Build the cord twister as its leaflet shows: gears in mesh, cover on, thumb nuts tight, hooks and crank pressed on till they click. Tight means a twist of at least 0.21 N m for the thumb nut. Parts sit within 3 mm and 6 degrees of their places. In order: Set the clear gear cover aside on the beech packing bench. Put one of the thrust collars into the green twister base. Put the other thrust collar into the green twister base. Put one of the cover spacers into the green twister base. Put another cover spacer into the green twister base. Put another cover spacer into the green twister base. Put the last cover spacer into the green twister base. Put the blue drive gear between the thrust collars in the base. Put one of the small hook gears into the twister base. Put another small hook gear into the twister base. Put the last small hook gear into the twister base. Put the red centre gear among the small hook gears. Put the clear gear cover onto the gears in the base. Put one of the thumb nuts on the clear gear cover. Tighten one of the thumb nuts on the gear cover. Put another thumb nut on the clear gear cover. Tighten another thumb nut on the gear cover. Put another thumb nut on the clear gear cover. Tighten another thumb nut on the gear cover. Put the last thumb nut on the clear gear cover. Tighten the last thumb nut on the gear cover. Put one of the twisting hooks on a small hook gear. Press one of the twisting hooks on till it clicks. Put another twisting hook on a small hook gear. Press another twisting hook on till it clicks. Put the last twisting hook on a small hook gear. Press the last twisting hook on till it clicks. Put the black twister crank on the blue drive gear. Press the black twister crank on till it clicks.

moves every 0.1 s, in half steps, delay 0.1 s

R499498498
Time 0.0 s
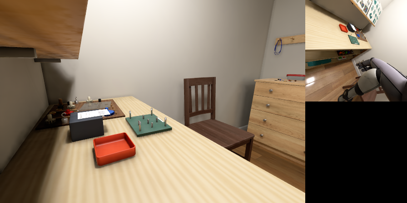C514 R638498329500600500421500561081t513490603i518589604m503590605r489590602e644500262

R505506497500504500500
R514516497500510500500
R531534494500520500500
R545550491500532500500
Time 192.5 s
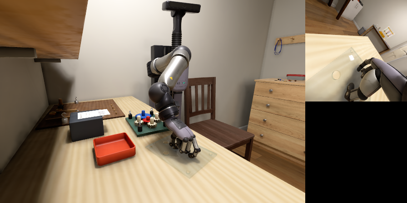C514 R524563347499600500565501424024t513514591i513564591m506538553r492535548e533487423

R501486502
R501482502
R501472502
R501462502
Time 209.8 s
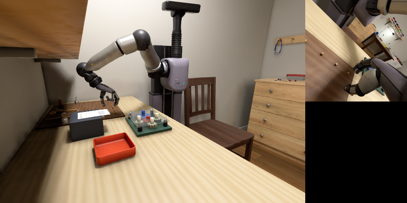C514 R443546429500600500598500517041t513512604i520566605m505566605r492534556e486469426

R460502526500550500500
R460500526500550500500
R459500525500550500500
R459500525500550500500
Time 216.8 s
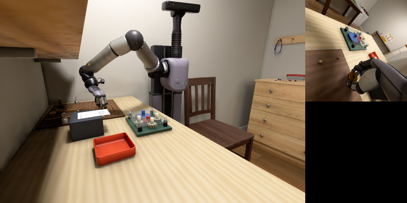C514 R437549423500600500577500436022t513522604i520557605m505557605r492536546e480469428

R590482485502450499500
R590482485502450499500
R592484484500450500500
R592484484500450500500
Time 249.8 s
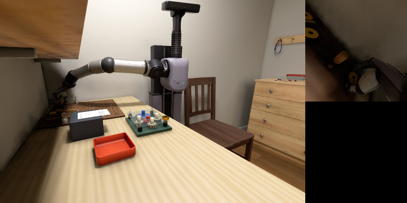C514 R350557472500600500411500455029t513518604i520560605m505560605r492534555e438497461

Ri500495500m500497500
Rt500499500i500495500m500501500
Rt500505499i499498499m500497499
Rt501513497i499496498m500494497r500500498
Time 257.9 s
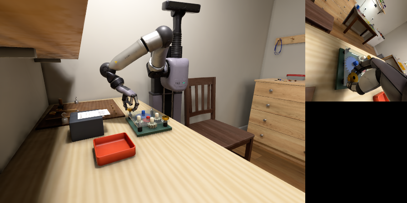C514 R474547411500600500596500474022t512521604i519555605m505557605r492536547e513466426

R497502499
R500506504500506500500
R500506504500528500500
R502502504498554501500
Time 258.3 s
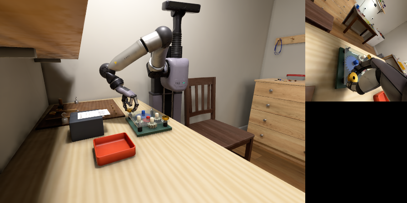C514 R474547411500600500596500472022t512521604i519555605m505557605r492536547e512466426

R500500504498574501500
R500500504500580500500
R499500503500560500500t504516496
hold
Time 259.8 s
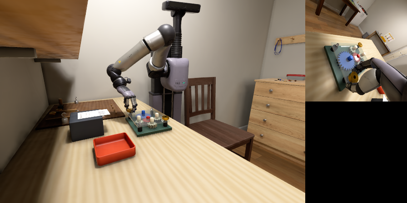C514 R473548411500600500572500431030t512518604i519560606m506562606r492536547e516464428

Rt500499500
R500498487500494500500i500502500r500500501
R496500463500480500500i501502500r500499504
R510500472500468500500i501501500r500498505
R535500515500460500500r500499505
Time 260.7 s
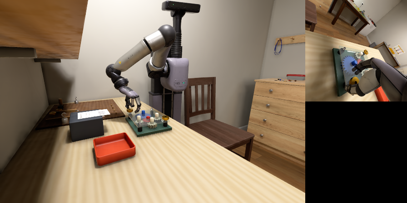C514 R477548413500600500588500452034t512515605i520562606m506562606r492534553e516464428

R465500435500464500500t500501500r500500501
R507500437500476500500t500499500m499495499
R540500481
R556498540i499496499
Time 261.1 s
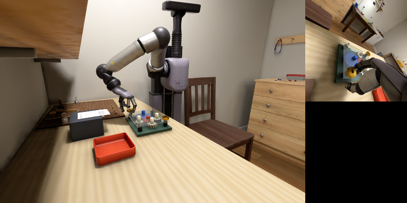C514 R471548407500600500596500472034t513517605i521565606m506563606r492534555e509468425

R535496572498500501500i500499500r500500501
R492496568t502502500
R461498524t505508500
R447498461t501503500
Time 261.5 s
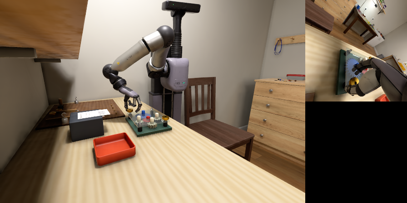C514 R476548414500600500596500474035t512514605i520561606m505561605r492534555e514465427

R469500430
R510500435m499495499
R540500478i498494499m499494499
R555498538m500499500
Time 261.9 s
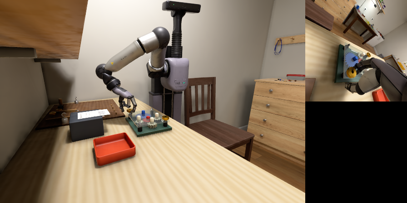C514 R471548407500600500597500474034t513517605i521565606m505562606r492534555e509467425

R535496572
R492498568i500501500
R461498524t506507500i500501500
R446500463t502503500
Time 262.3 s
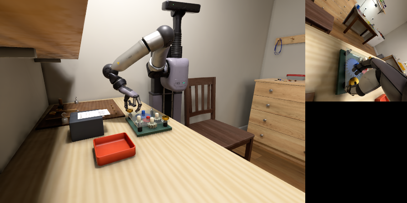C514 R476548414500600500596500474034t511514605i520561605m505561606r492534555e514465427

R470500432
R510500435m499495499
R540500478i499494499m499494498
R555498538i499495500m500499500
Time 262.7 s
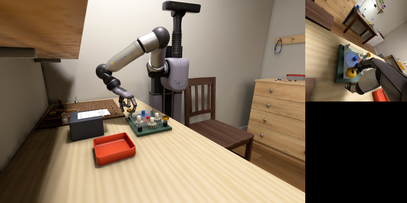C514 R471548407500600500596500474034t513517605i520565606m505563606r492534555e509467425

R534496570i500499500
R492498568
R461498524t505507499
R448500462
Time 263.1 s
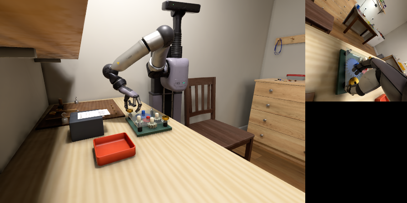C514 R476548414500600500596500473034t512514605i520561605m505562606r492534555e514465427

R470500432t500501500
R510500435m499495498
R540500478m499494498
R555498538i499495500m500499500
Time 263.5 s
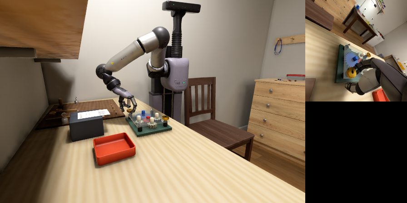C514 R471548407500600500596500474034t513517605i521565606m506563606r492534555e509467425

R534496570i500499500
R492496568
R461498524t506507500
R448500462t502503500
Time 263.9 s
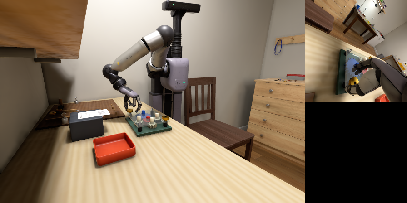C514 R476548414500600500596500473034t511515605i520561605m505562606r492534555e514465427

R470500432
R510500435m499495499
R540500478m499494498
R555498538i499496500
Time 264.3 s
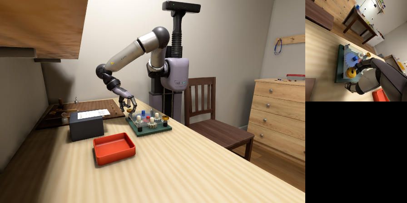C514 R471548407500600500596500474034t513517605i521565606m506563606r492534555e509467425

R534496570m499500500
R492496568m500501501
R461498524
R446500463
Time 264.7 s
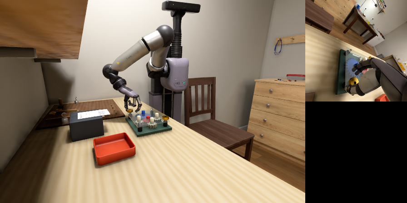C514 R476548414500600500596500473034t512515605i520561606m505562605r492534555e513465427

R468500433i500501500
R510500435m499495499
R540500478i498494499m499494498
R555500538i499495499m500498499
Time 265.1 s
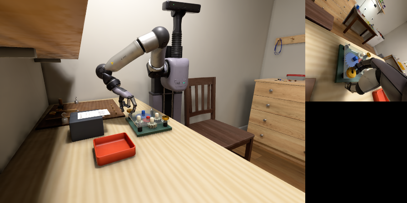C514 R471548407500600500596500474034t513517605i521566606m505563606r492534555e509467425

R534496570i500499500
R492496568
R462498523t505507499
R448500462t501503499m500501500
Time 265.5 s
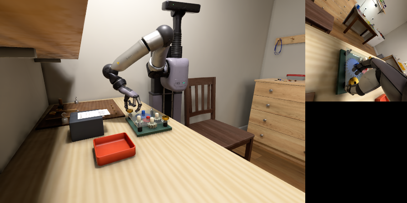C514 R476548414500600500596500473034t512515605i520562605m505561605r492534555e513464427

R470500432
R510500435t500499500m499495500
R532500458i498494499m499494499
R533498482t500499500m500498500
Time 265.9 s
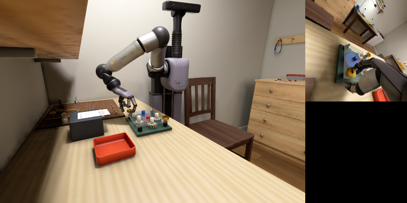C514 R471548407500600500596500474034t513518604i521565606m505563605r492534555e509467425

Ri500499500
hold
hold
hold
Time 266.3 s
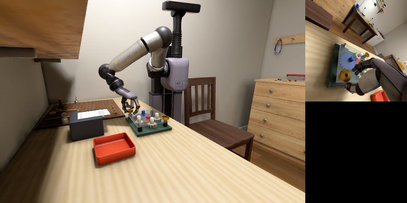C514 R475548405500600500596500473032t513517604i520561605m505561605r492534555e512467425

R517498539
R524498573
R502498579
R472498556t506505501
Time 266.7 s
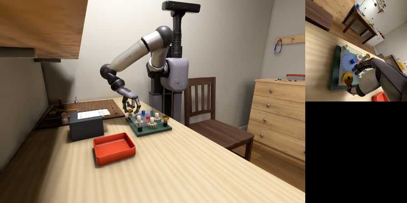C514 R476548409500600500596500473037t507512604i520561605m505561605r492534555e513465427

R451498495t505507500
R452500442t501502500
R490500431
R528500451
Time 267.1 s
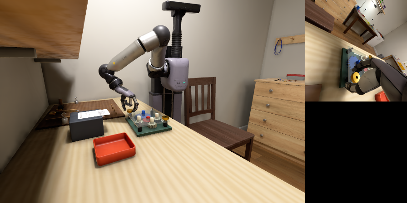C514 R471548412501600500597499474036t513517604i521563606m506568606r492534555e509466426

R550500509i498493499
R551498561i499498500
R512496573
R473496551
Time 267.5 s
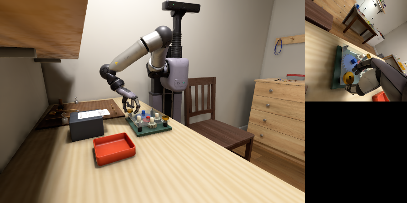C514 R476548409500600500596500473037t508512604i520561605m505561605r492534555e513465427

R451498490t503506500
R452500442t501502500
R490500431m500499500
R528500451m499493499
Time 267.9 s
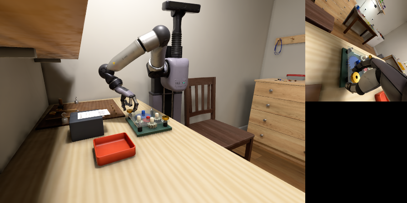C514 R471548412501600500597499474036t513517605i520564606m506568606r492534555e509466426

R550500509i499493499
R551498561i500498500m500499500
R512496573
R474496553i500501500m500501500
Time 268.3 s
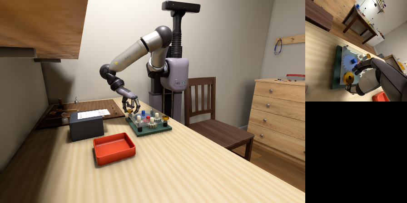C514 R476548409500600500596500473036t508512605i520561605m505561605r492534555e513465427

R451498493t503506500
R452500442t501502500
R490500431
R528500451t500499500m499493499
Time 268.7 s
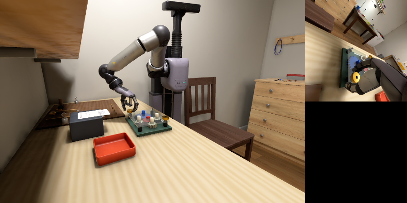C514 R471548412501600500597499474036t513518605i520564606m506568606r492534555e508466426

R549500507i499493499
R550498559
R513496570i500499500
R474496553t504505500
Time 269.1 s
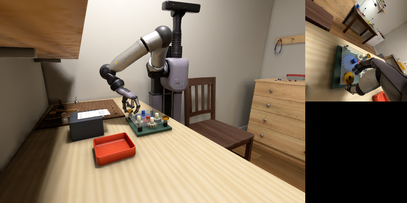C514 R476548409500600500596500473037t509512605i520561605m505562605r492534555e513465427

R451498493t503506499i500501500
R452500442t501502500
R490500431
R528500451
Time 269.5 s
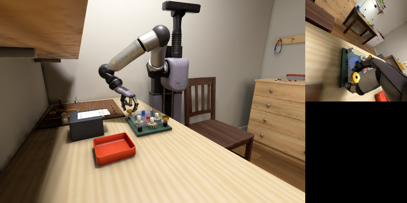C514 R471548412501600500597499474036t513517604i521564605m506568607r492534555e508465426

R550500509i498493500
R551498561i499497500
R512496573i500499500
R473496551
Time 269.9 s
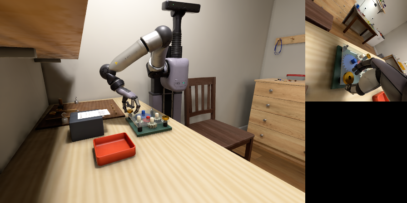C514 R476548409500600500596500473037t508512605i520561605m505562606r492534555e513465427

R452498492t503506499
R452500442t501502500
R490500431
R528500451t500499500
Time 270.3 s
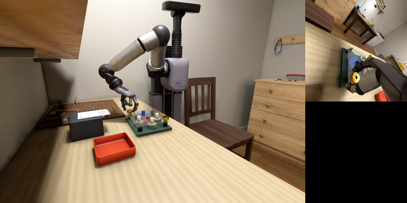C514 R471548412501600500597499474035t513518604i521563606m506568607r492534555e508465426

R549500507
R550498559
R512496573
R474498553t504505500
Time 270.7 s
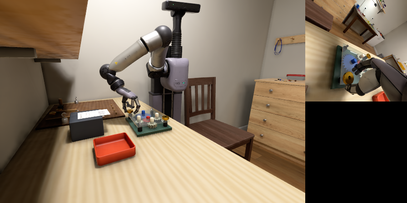C514 R476548409500600500596500473037t509512604i520561605m505562606r492534555e513465427

R451498493t503506500
R452500442t501502500
R490500431
R528500451
